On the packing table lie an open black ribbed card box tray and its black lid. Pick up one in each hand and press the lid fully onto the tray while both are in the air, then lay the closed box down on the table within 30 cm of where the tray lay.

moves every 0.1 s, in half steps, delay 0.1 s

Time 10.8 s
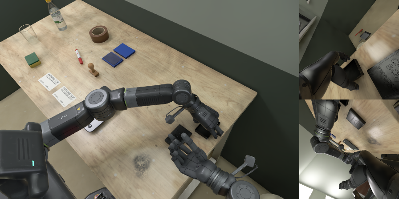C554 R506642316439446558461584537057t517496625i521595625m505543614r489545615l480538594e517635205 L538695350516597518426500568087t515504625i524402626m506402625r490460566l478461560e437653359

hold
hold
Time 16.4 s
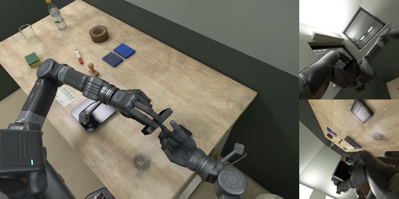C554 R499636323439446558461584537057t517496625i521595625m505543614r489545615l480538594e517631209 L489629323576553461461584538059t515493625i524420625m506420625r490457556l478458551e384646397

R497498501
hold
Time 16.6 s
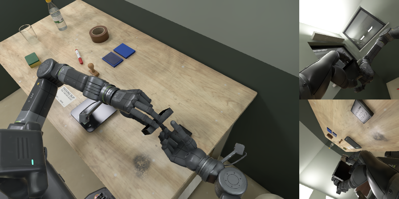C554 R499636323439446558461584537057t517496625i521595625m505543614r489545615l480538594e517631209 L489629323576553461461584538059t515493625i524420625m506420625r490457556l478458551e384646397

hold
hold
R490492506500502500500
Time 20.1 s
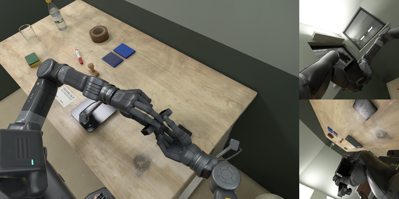C554 R496633325440446559461584538037t518513626i522587625m505543614r489545615l480538594e517629210 L489629323576553461461584538086t515507624i524406625m507406625r490459559l478460553e384646397

L478484518t500495500r500502503l500500502
L460468536r500502503e448484506
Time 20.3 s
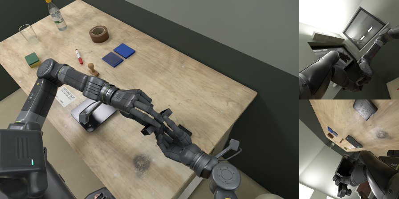C554 R496633325440446559461584538037t518513626i522588625m505543614r489545615l480538594e517629210 L489629323576553461461584538086t515506625i524404625m507405625r490459561l478460555e384645397

L449464560505498504500r500501503l500500502e448516511
L444478580515498516500
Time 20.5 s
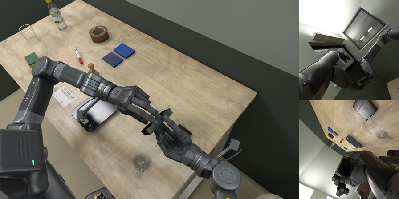C554 R496633325440446559461584538037t518513626i522588625m505543614r489545615l480538594e517629210 L486626326576553462461584538084t515503624i524404625m507405625r490461563l478461557e378642397

L450506589524500525500r500499501l501500502
L466540588528502529500r500499501
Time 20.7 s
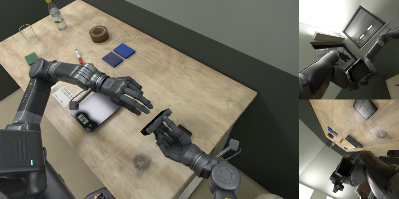C554 R496633325440446559461584538037t518513626i522588625m505543614r489545615l480538594e517629210 L481624334574557465457581540083t515503624i524404625m507405625r490461564l478460558e374646398

L490574575527502531500r500499501
L513592562527502531500e506510501
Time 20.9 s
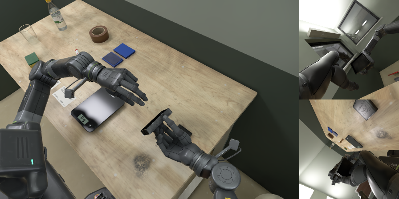C554 R496633326440446559461584538037t518513626i522588625m505543614r489545615l480538594e517629210 L477628343568567470450572548083t515503624i524404625m507405625r490460565l479461559e371650399

L529604545530500530500
L541606531530500530500
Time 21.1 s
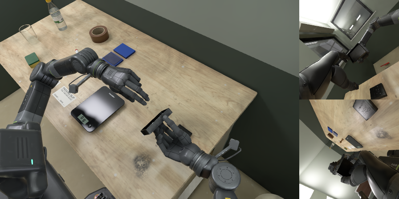C554 R496633326440446559461584538037t518513626i522588625m505543614r489545615l480538594e517629210 L477634348562574474445565553083t515503624i524404625m507405625r490460566l479460559e372652399

L548606516528500529500
L556606503528500529500e568488488
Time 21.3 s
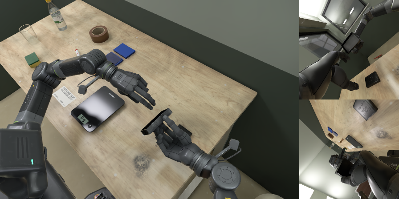C554 R496633326440446559461584538037t518513626i522588625m505543614r489545615l480538594e517629210 L480645353554582482439553559083t515503624i524404625m507405625r490460566l479460559e375651399

L562600490529498527500
L569596477531498528500
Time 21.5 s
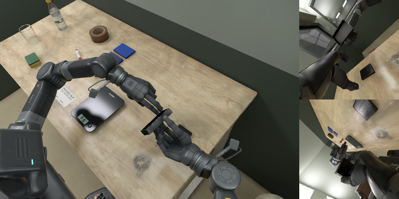C554 R496633326440446559461584538037t518513626i522588625m505543614r489545615l480538594e517629210 L486659355543590491434538564083t515503624i524404625m507405625r490460566l479460559e381651398

L572588466529500527500
L576580452529500527500e614474448
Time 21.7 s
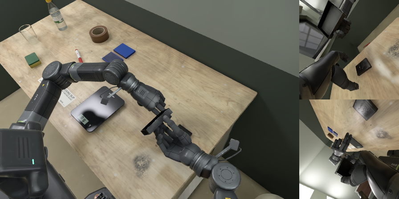C554 R496633326440446559461584538037t518513626i522588625m505543614r489545615l480538594e517629210 L492669353534594501430525567083t515503624i524404625m507405625r490460566l479460559e390649396

L572566448525498523500e607476443
L561548447516498517500e591484444
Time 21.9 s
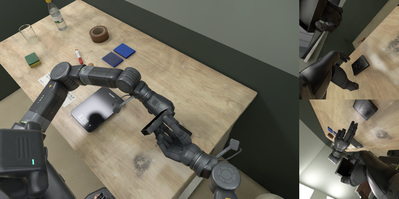C554 R496633325440446559461584538037t518513626i522588625m505543614r489545615l480538594e517629210 L500678350525596509429512569083t515503624i524404625m507405625r490460566l479460559e401647391

L541530460509500509500e562494459
L519512478e530498479
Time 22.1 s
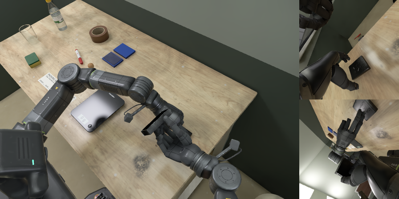C554 R496633325440446559461584538037t518513626i522588625m505543614r489545615l480538594e517629210 L505682346519597515428504569083t515503624i524404625m507405625r490460566l479460559e410645386

L503502495
hold
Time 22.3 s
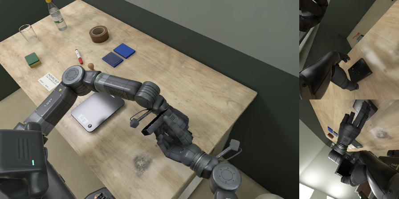C554 R496633325440446559461584538037t518513626i522588625m505543614r489545615l480538594e517629210 L509685342516597518428499569083t515503624i524404625m507405625r490460566l479460559e414645383

hold
hold
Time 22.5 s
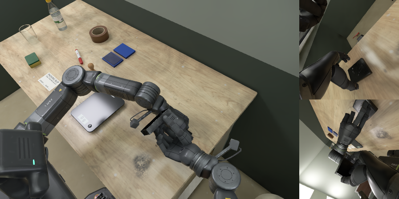C554 R496633326440446559461584538037t518513626i522588625m505543614r489545615l480538594e517629210 L509685342517597518428500569083t515503624i524404625m507405625r490460566l479460559e414645383

hold
L498526499
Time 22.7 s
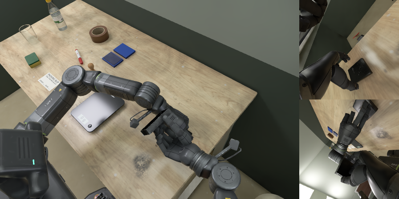C554 R496633325440446559461584538037t518513626i522588625m505543614r489545615l480538594e517629210 L509685342517597518428500569083t515503624i524404625m507405625r490460566l479460559e414645383

L500552500501498498500
L500560500
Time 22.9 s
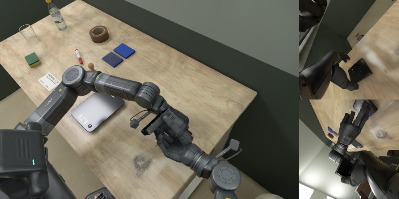C554 R496633325440446559461584538037t518513626i522588625m505543614r489545615l480538594e517629210 L509686342517597518428500569083t515503624i524404625m507405625r490460566l479460559e414645383

L500540500
L498520499
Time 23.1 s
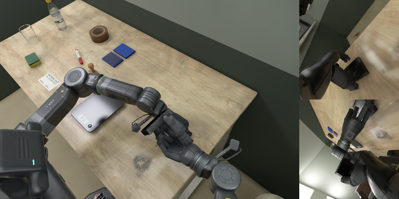C554 R496633325440446559461584538037t518513626i522588625m505543614r489545615l480538594e517629210 L509692342517597518428500569083t515503624i524404625m507405625r490460566l479460559e414649384

hold
hold
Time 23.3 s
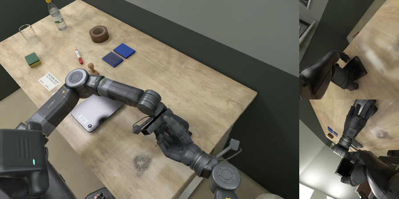C554 R496633326440446559461584538037t518513626i522588625m505543614r489545615l480538594e517629210 L510696342517597518427500569083t515503624i524404625m507405625r490460566l479460559e414650384

hold
Lt500497500i500504500m499503500
Lt500495500i500506500m499505500
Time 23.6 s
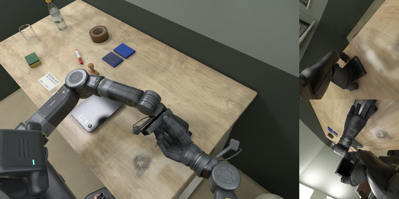C554 R496633325440446559461584538037t518513626i522588625m505543614r489545615l480538594e517629210 L509696342517597518427500569083t515503624i524404625m507405625r490460566l479460559e414650384

Lt500495500i500506500m500505500
Lt500495500i500506500m500505500
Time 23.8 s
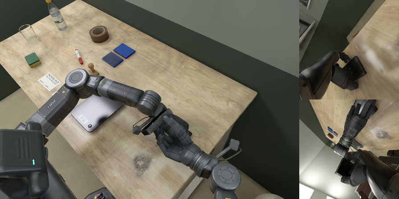C554 R496633325440446559461584538037t518513626i522588625m505543614r489545615l480538594e517629210 L509696342517597518427500569080t515501624i524406625m506406625r490460566l479460559e414650384

Lt500495500i500506500m500505500
Lt500495500i500506500m500505500
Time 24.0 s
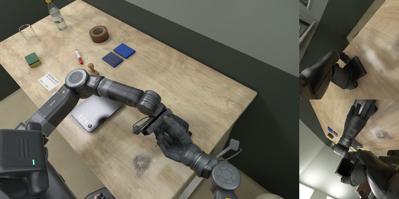C554 R496633325440446559461584538037t518513626i522588625m505543614r489545615l480538594e517629210 L509696342517597518427500569072t515497624i523410625m506411625r490460566l479460559e414650384

Lt500495500i500506500m500505500
Lt499500500i500501500m500501500
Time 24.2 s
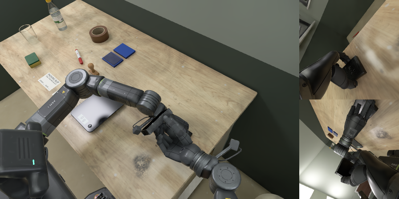C554 R496633325440446559461584538037t518513626i522588625m505543614r489545615l480538594e517629210 L509696342517597518427500569066t515494624i523414625m506414625r490460566l479460559e414650384

Lt500493500i500503500m500502499
Lt500486500i500506500m500505499r500500497l500500498
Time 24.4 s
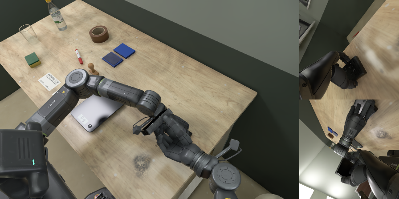C554 R496633325440446559461584538037t518513626i522588625m505543614r489545615l480538594e517629210 L509696342517597518427500569066t515495624i523414625m506414625r490460566l479460559e414650384

L496496500t501482499i500509500m500508499
L496486500t501484499r500500497l501500497
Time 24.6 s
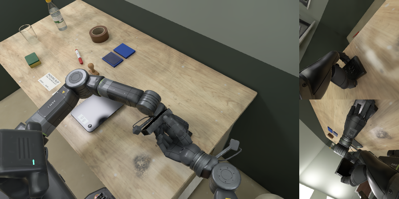C554 R496633325440446559461584538037t518513626i522588625m505543614r489545615l480538594e517629210 L509696342517597518427500569064t515493624i523414625m506414625r490460565l479460559e414650384

L496472500t501483499i500510500m500509499r500500497
L493450505i499510500r500500497l501500498
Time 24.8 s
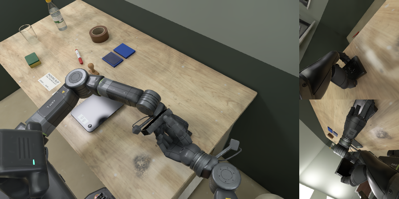C554 R496633325440446559461584538037t518513626i522588625m505543614r489545615l480538594e517629210 L509695342517597518427500569063t515493624i524415625m506414625r490460562l479460556e414650384

L489438510r500500497l500500498e491468500
L489450508
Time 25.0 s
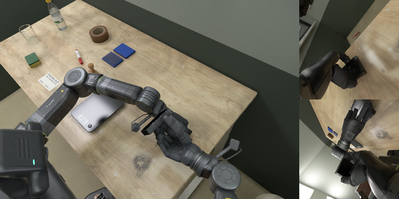C554 R496633325440446559461584538037t518513626i522588625m505543614r489545615l480538594e517629210 L509690342517597518427500569063t515493624i524415625m507415625r490460561l479460555e414649384

Lr500499497l500500498
hold
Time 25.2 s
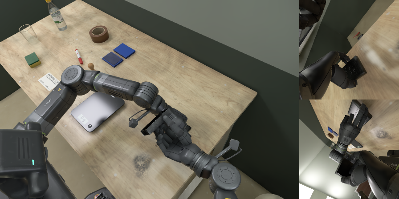C554 R496633325440446559461584538037t518513626i522588625m505543614r489545615l480538594e517629210 L508685343517597518427500569063t515493624i524415625m506415625r491460559l479460554e413645384

hold
L497498501r499499499l500499499
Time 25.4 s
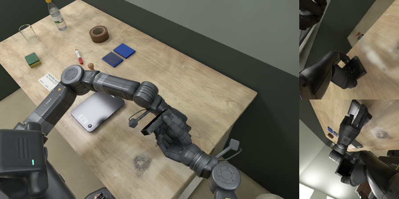C554 R496633325440446559461584538037t518513626i522588625m505543614r489545615l480538594e517629210 L508685343517597518427500569063t515493624i524415625m506415625r491459558l479460553e413645384

L483486512497500496500
L459466534491500491500
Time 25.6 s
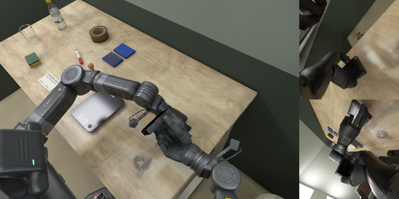C554 R496633325440446559461584538037t518513626i522588625m505543614r489545615l480538594e517629210 L508685343517597518427500569063t515493624i524415625m506415625r490459557l479460552e413645384

L437444547484500483500t502483499r500499499l500499499
L427430551477500478500
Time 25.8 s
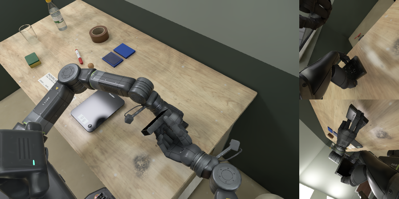C554 R496633325440446559461584538037t518513626i522588625m505543614r489545615l480538594e517629210 L504682347521597515427505569063t515493624i524415625m506415625r490458557l478459552e409645387

L425418541473502474500e398520546
L429410532471502473500e403516535
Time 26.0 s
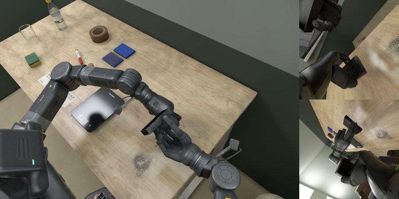C554 R496633326440446559461584538037t518513626i522588625m505543614r489545615l480538594e517629210 L499676351527596509428514568063t516493625i524415625m506415625r490458556l478459551e399647392

L435404520471500473500
L439398511473500474500
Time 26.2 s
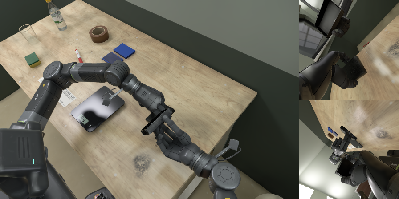C554 R496633326440446559461584538037t518513626i522588625m505543614r489545615l480538594e517629210 L490665354538592498431530566063t516493625i524415625m506415625r490458556l478458551e389649396

L445398500473500474500
L449396491472500471500
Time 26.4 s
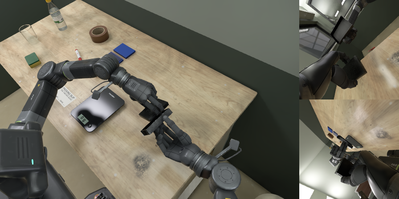C554 R496633325440446559461584538037t518513626i522588625m505543614r489545615l480538594e517629210 L485655355547588490434542562063t516493625i524415625m506415625r490458556l478458551e381650398

L457398479472500471500e460506505
L465398467472502471500e470500503
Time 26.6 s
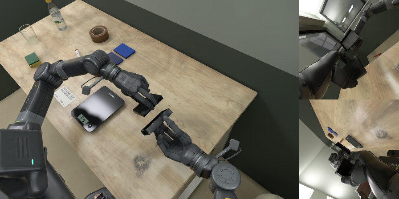C554 R496633325440446559461584538037t518513626i522588625m505543614r489545615l480538594e517629210 L481645353555581482439554558063t516493625i524415625m506415625r490458556l478458551e376652399

L476402453471502473500e487494500
L490412438471500473500e503492499
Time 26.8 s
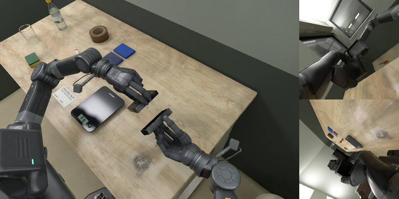C554 R496633326440446559461584538037t518513626i522588625m505543614r489545615l480538594e517629210 L478635350562574474445565552063t516493625i524415625m506415625r490458556l478458551e372652399

L510436425473500474500t500483499r500499499e517488497
L529472421475500474500e529488496
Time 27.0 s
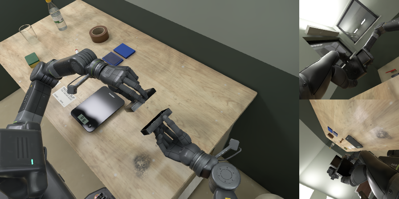C554 R496633326440446559461584538037t518513626i522588625m505543614r489545615l480538594e517629210 L478628345567567469449572547063t516493625i524415625m506415625r490458556l478458551e372651399

L536500431481502480500e529482494
L531516449490502489500e525478494
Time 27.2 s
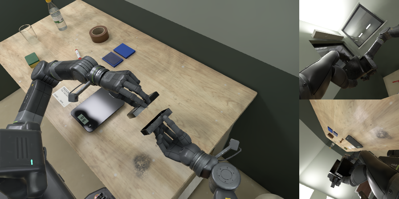C554 R496633325440446559461584538037t518513626i522588625m505543614r489545615l480538594e517629210 L481624337573558464456580541063t516493625i524415625m506415625r490457556l478458551e374649399

L521514470e516476494
L509508486e508488497
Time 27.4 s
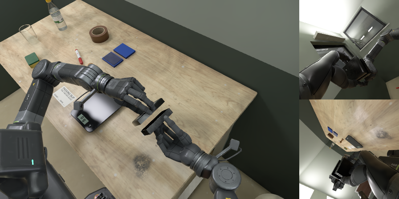C554 R496633325440446559461584538037t518513626i522588625m505543614r489545615l480538594e517629210 L485626331575553461460584537063t516493625i524415625m506415625r490457556l478458551e377647398

Le503498499
hold
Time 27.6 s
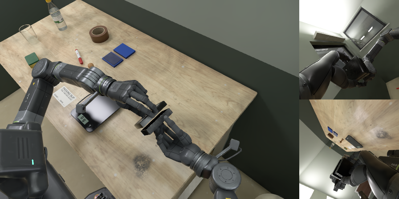C554 R496633325440446559461584538037t518513626i522588625m505543614r489545615l480538594e517629210 L486627330575553461460584537063t516493625i524415625m506415625r490457556l478458551e378645398

hold
L502504481501500498500e488436488
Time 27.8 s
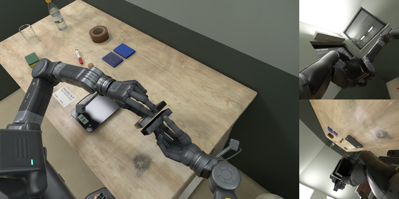C554 R496633325440446559461584538037t518513626i522588625m505543614r489545615l480538594e517629210 L486627330575553461460584537063t516493625i524415625m506415625r490457556l478458551e378645398

L502508477500498496500e466378468
L493502497497492492500e446346452
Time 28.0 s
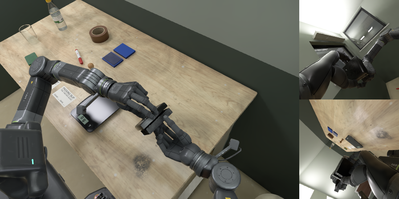C554 R496633326440446559461584537037t518513626i522588625m505543614r489545615l480538594e517629210 L487628328575553461461584537063t516493625i524415625m506415625r490457556l478458551e377642397

L482498514496492489500e451386454
L484502515497492492500
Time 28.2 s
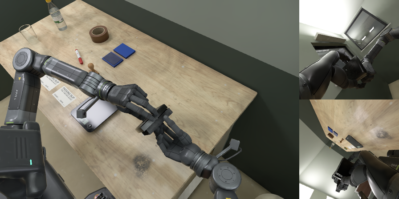C554 R496633325440446559461584538037t518513626i522588625m505543614r489545614l480538594e517628210 L486628328578550462463586536063t516493625i524415625m506415625r490457556l478458551e373626393

L491502505497494492500
L497506501498492495500
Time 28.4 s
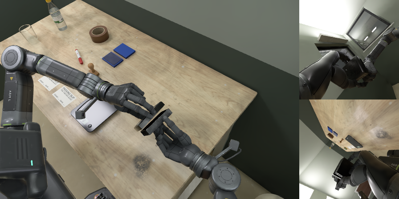C554 R496633325440446559461584538037t518513626i522588625m505543614r489545614l480538594e517629210 L485628329580547464464587534063t516493625i524415625m506415625r490457556l478458551e369619389

L500508496498494495500
L503504493500496496500
